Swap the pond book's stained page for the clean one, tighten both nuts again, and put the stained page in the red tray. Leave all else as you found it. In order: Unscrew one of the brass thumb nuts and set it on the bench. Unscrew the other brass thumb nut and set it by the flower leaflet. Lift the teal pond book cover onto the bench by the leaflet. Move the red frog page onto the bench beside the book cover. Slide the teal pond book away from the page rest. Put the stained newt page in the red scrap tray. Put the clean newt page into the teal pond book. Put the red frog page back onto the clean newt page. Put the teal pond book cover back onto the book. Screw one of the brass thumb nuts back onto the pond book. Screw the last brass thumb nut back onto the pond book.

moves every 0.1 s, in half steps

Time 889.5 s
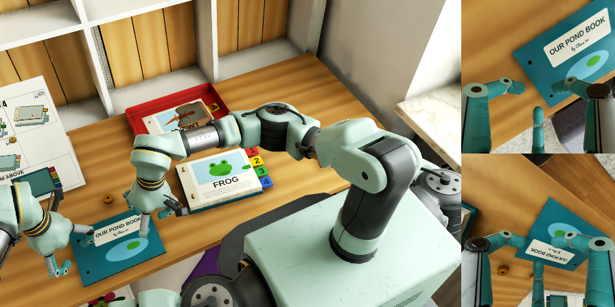C551 R449734388484598492412482457045t500469633i526516632m474515632e525681417 L408734368517598509588481542046t500531633i527485633m473485632e403664293

hold
hold
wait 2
R504496500 L503496501
hold
hold
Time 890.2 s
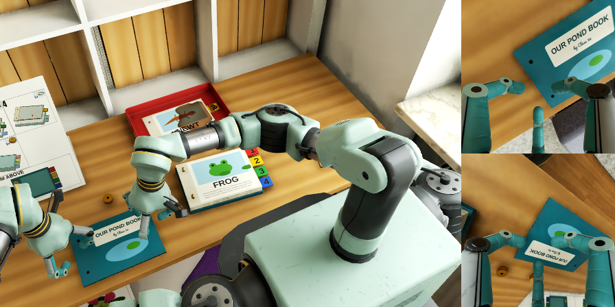C551 R450734388483598492412481457045t500469633i526516632m474515632e526682417 L408735368517598509589481543046t500531633i527485633m473485632e403664293

hold
hold
R502508499 L504508499
R501520497 L504520500
R499532498 L504532500
R497534497 L504534500e498506511
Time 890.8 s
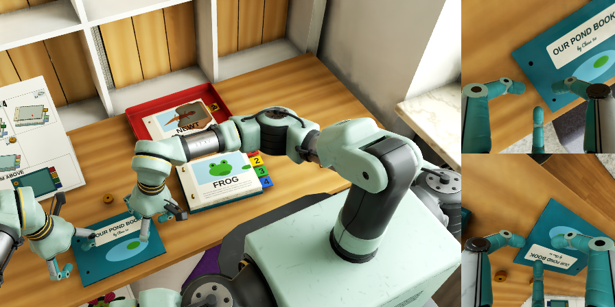C551 R449738388483598492412481457045t500469633i526516632m474515632e526684416 L408739368517598509589481543046t500531633i527485633m473485632e403665294

R497532499 L504532499500498500500e499506513
R499526498 L504526499e499504513
R502516499
L504504500500500500500
R498500494 L507498502
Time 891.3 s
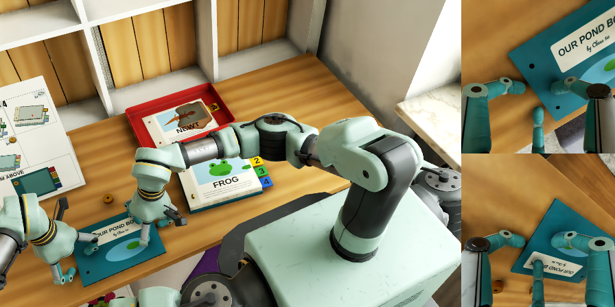C551 R449743388483598492412481457045t500469633i526516632m474515632e525687415 L408743368517598508588481543046t500531633i527485632m473485632e403666295

R493498492 L513498506
R488498492 L516498507
R488496492 L517496506
R492488495 L512488504
R496478495 L510478503
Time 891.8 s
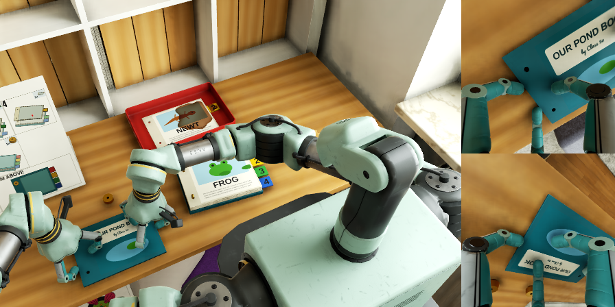C551 R446742386484598492412482457048t500466634i526516632m474515632e523686413 L410743369517598508588481543047t500531633i527482633m473482632e403666296

R499466496 L507466502
R501456497499500503500t500505498 L506456500m500503500
R501446497 L506446500i501503500m500504500
R501440497t500506497 L506438500i501504500
R501442497t500506497 L507440502m500505500
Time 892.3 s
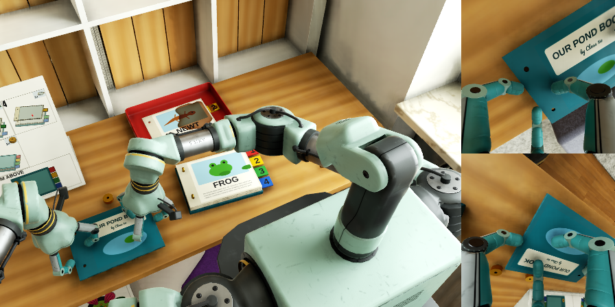C551 R446733386483598492412481457048t500466634i526516632m474515632e523681414 L410733369517598508588481543047t500531633i527482633m473482633e403663295

R499450498t500507497 L507450502
R499466496t500508497 L507468502i500505500m500505500
R499480496 L506482500m499506500
hold
Rt500509496 Li500506499m499507499
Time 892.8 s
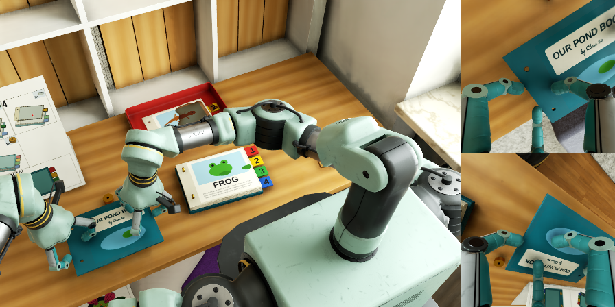C551 R446728387483598491412481457047t500466633i526516632m474515632e523677415 L410728369517598508588481543047t500531633i526483633m473483633e403662294

Li501506499
R501494497t500510496 L510494503
R515486505 L523488510
R532478516t500511496 L543480522i501506499m500507499
R559474531501502502500 L568474538500502500500
R581476542 L591476552500504500500m499507498
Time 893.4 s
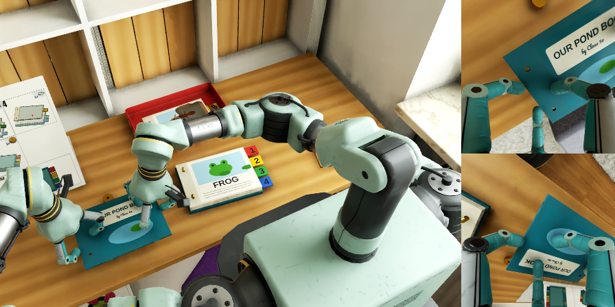C551 R453725390483598492411481458046t500467633i526516632m474515632e527676419 L416726373517598508588481543046t500531633i527484633m473484633e403661297

R597482550501504502500 L606482564500506500500i501506498
R605488554498504501500t500511496 L614490567499508498500
R607494555498506501500t500511497 L616494571501508497500e505492606
R609496554498506501500 L617496570501508497500m499508499
R609496554501506502500 L617496570502508499500i501507499
